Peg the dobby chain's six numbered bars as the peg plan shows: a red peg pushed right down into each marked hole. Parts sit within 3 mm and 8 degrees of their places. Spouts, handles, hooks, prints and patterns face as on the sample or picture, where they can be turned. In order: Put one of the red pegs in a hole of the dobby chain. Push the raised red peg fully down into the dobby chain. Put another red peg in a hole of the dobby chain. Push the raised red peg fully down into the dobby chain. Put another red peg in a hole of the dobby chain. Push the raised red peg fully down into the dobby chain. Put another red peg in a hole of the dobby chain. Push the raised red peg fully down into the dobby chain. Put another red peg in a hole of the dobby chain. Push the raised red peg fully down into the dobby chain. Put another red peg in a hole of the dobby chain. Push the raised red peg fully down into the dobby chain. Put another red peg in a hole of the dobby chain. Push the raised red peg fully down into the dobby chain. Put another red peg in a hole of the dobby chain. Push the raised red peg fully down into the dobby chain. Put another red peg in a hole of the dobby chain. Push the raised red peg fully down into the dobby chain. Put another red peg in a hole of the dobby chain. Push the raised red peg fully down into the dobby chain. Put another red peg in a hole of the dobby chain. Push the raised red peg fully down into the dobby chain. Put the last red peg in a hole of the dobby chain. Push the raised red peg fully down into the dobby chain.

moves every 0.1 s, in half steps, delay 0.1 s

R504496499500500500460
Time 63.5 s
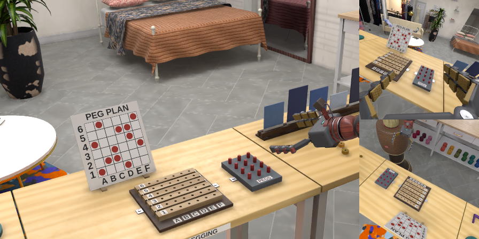C524 R569647541440539570566474571132e643521502

R502502506500500500460
R502510516498502501460
R502524535494504500500
R503538554487506500460
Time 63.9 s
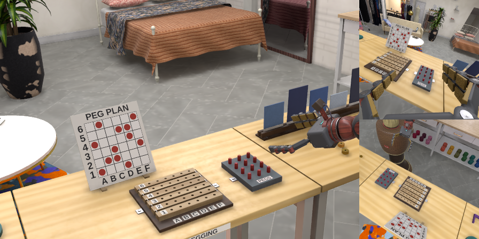C524 R569649543441540570566475571125e641522502

R503552571483510500460
R502560580478514499460
R502564582477516500460
R502566580475516501460
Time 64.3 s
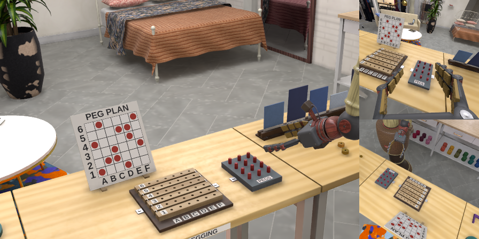C524 R569663561447551568573485567085e633527513

R503568578473516501460
R505570577474514499460
R503570571478512499460
R503570561483510500461
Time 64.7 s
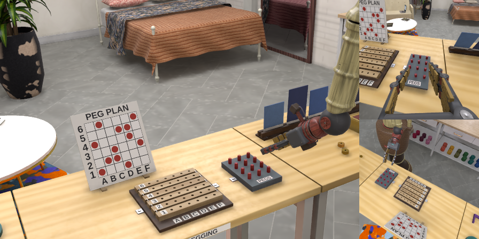C524 R569678577454563563579497561048e627534526

R503558544489508500500
R504538524
R503518509
hold
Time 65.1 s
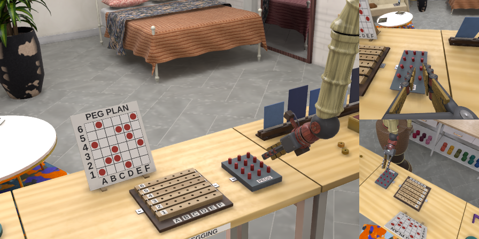C524 R569688583456566561581500558018e622540532

R503498501
hold
R503498501498500501500
hold
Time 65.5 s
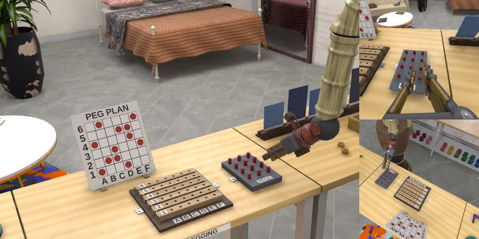C524 R569688583456566561581500558018e621541532

hold
R502500499
R502508499
R504520499
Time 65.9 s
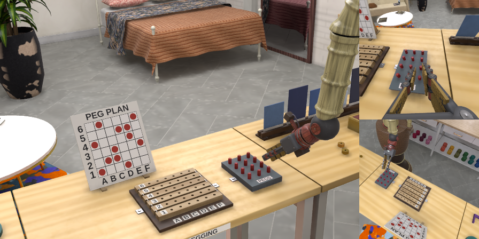C524 R569689584456566561581500558018e621541533

R504530499
R504534499
R504530499
R504520499
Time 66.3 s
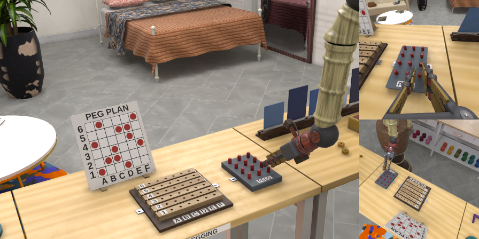C524 R569696583456566561581500558018e617546534

R504512499
R504504499
hold
hold
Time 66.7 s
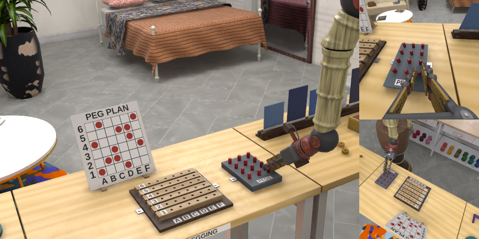C524 R569698583456566561581500558018e615549535

R502496499500500500482
hold
hold
hold
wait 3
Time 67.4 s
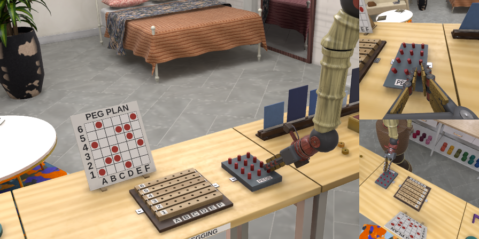C524 R569698583456566561581500558012e615549535

hold
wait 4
R504494501
hold
hold
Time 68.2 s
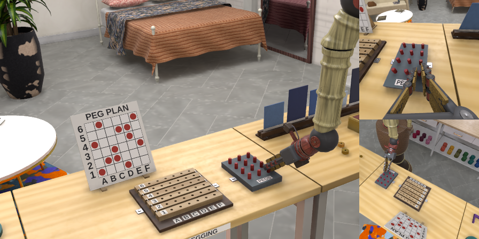C524 R569698583456566561581500558011e615549535

R504496499
hold
hold
R503486501
R502470499
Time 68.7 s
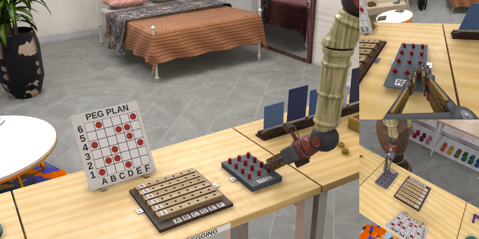C524 R569697583456566561581500558011e616548535

R497446499
R489432498500498500500
R460438495500496500500
R431456491500494500500
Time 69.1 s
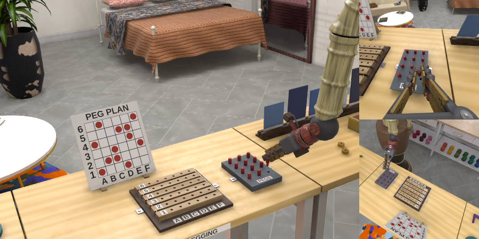C524 R565686583455566560580500559011e622539531

R406476487500492500500
R393490486500490500500
R390496485501488502500
R393494486501486502500
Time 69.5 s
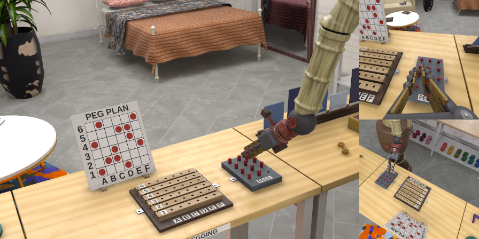C524 R543683580452566558577499564011e615540529

R395494485501486502500
R395494485499486503500
R393494486499486503500
R393494486501486502500
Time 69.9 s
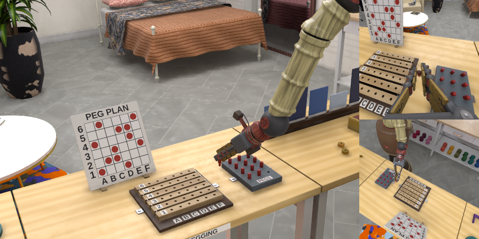C524 R520683577447566553570500571011e606545529

R391494487500488500500
R393498486501490502500
R401506485501490502500
R417518488499492503500
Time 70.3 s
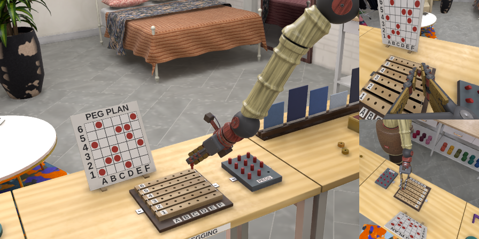C524 R499684575444566549565499576011e598550528

R447524494499494503500
R478524497
R497514499
hold
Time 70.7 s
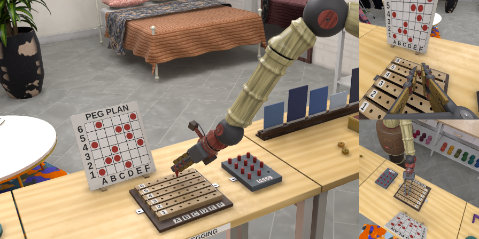C524 R489689574442566547563500578011e591558528

hold
hold
hold
R507502502
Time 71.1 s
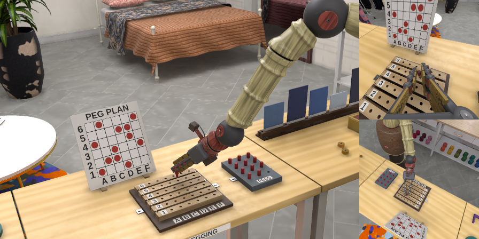C524 R489690574441566547563500578011e591559528

R510506503
R507512502
R504516501
R506516500
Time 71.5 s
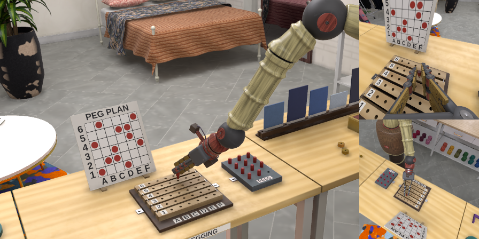C524 R490692574441566547563500578011e591560529

R508510499
R510508498
R510510498
R510510498
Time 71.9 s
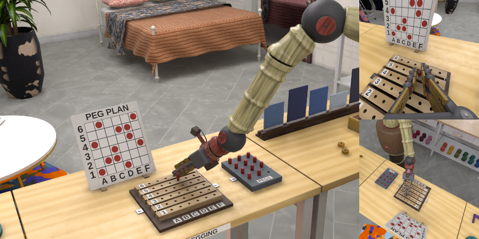C524 R490694574440565547563501578011e590562529

hold
hold
R510514498
R510516498
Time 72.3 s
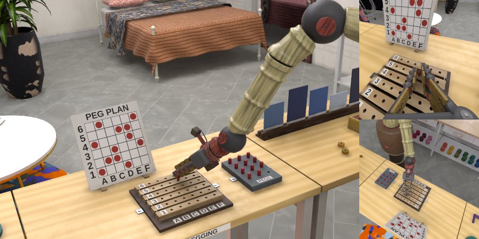C524 R490694574441565547563501578011e590562529

R511526500
R511532500
R513534500
R513532500
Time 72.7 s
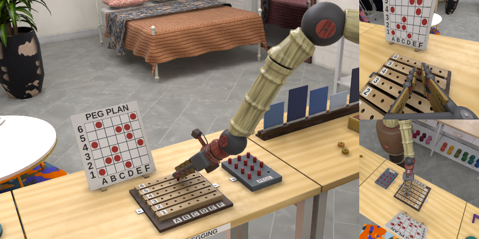C524 R490696574440564547563501578012e589565529

R513526500
hold
hold
R507512502
R503502501498500494510
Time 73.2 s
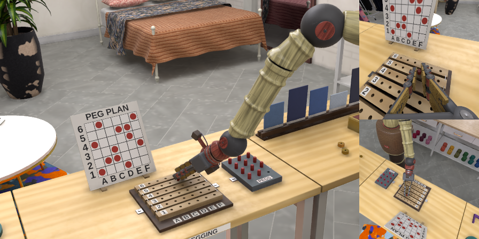C524 R490697574440564548563501578011e589565529

R501498502499500496506
hold
hold
hold
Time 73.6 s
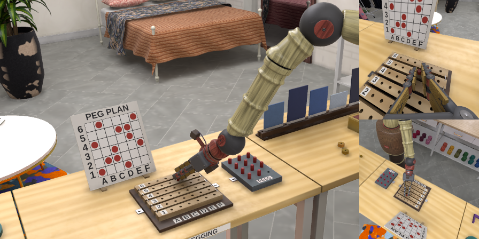C524 R490697574441566547563500578014e589564529

hold
R504496501
R504482501
R504466501
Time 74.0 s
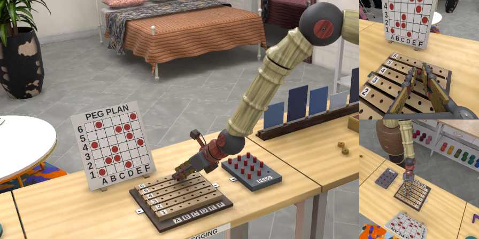C524 R490697574441566547563500578017e589564529

R504452499
R504456499
R502470499
hold
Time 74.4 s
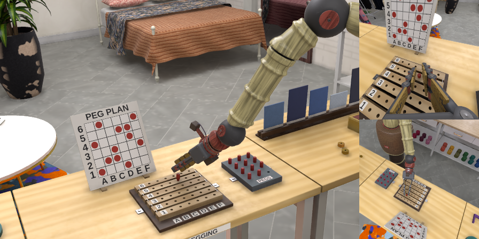C524 R490688574441566547563500578017e592558528

hold
hold
R504498501
R504500501500500500483
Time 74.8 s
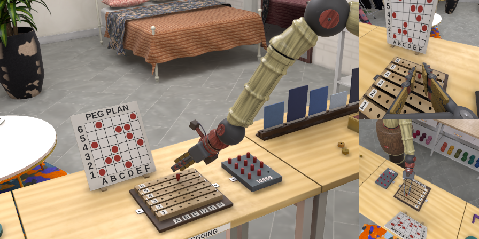C524 R490689574441566547563500578017e592558528

hold
R502500499
R500498500
R497494499
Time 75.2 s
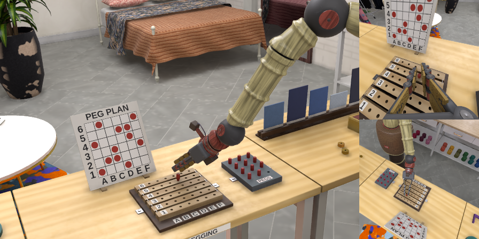C524 R490689574442566547563500578004e591558529

R494492500
R494496500
R496500501
R498500501
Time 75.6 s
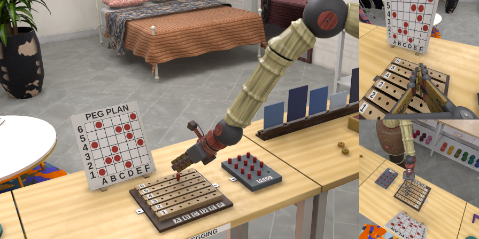C524 R488689574442566547563500578000e591559529

R500502500
R502506499
R506514500
R509524501
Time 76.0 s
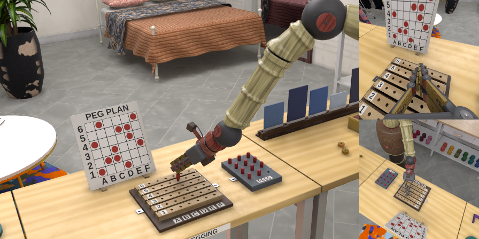C524 R488690574441565547563500578000e590560529

R511536500
R513548500
R515550499
R518546498
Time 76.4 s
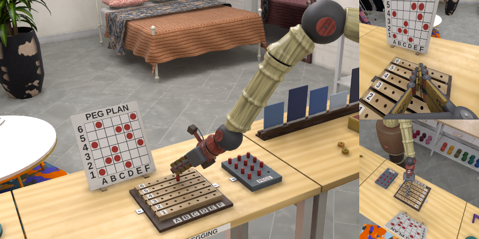C524 R487692575440564548563500578000e589563529

R518548498
hold
hold
R515536499
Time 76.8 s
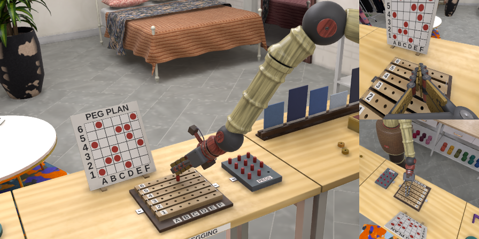C524 R487692574439563548563500578000e589564529

R511520500495500493518
R507496502
R509470501
R531454504499502498500
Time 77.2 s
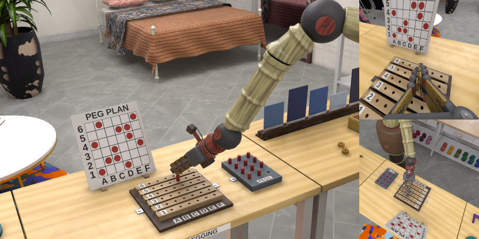C524 R487691575442566547563500578000e590560529

R560448502500504500500
R591468503500506500500
R604486505500508500500
R609500507500510500500
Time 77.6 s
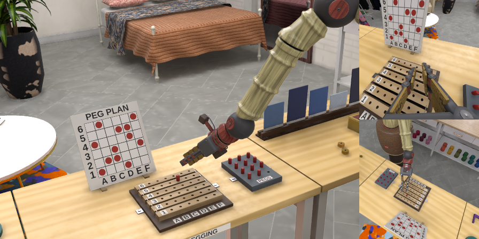C524 R503684575443566549566500576018e600551528

R607500508500510500500
R607500508500510500500
R609498507500510500500
R610498509500512500500
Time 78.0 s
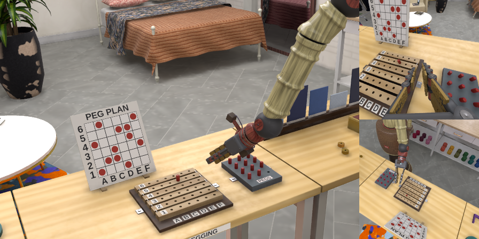C524 R523684577446566552570500572018e607546528

R610498509499512498500
R609500507499510498500
R606502506502510499500
R600514506502508499500
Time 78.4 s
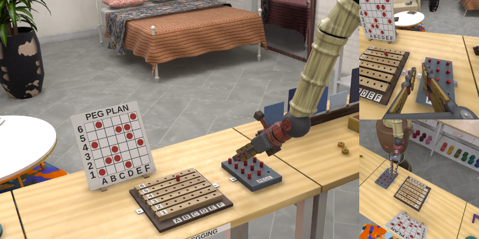C524 R548685578450566556575501566018e619541528

R585524505499506498500
R555528505499504498500
R525524504
R509516501
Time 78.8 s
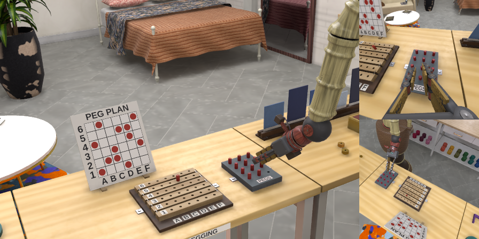C524 R560690579452566557577500564018e620544530

R504504499500502500500
hold
hold
R502502499
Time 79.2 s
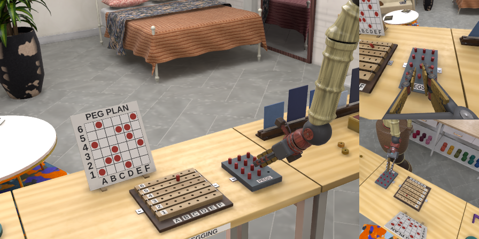C524 R560691579453566558577500563018e619544530

R502510499
R502522499
R504528501
R504526501
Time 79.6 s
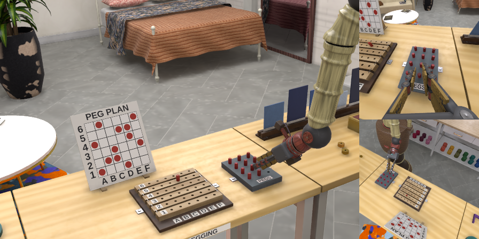C524 R560695579453566558577500563018e618547530

R502514499
hold
hold
Re471500508
